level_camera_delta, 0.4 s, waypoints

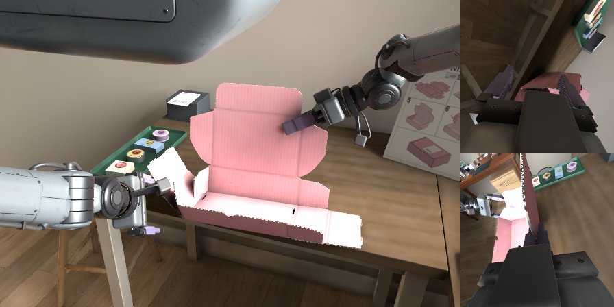R 131 385 833, -86 48 16, 29 21 93, 7. L -177 513 709, 23 63 74, -10 -74 66, 94. Base. Camera 1289, 0 48 88, 100 1 0

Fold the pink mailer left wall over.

R499500500500501500494 L561481483496498498500 B500500500
